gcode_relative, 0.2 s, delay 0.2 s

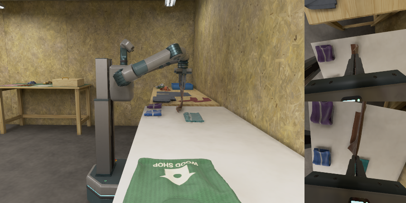R 569 32 1021, -1 0 -100, 100 0 -1, 4. L 567 254 1022, -1 0 -100, 100 0 -1, 4. Base. Camera 335 -1887 1206, -2 99 -16, 100 2 0

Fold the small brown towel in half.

T1 G91 G1 X21.5 Y0.4 Z-20.5 A0.0 B0.0 C0.0 S3.9
T2 G91 G1 X22.0 Y0.1 Z-20.3 A0.0 B0.0 C0.0 S0.0
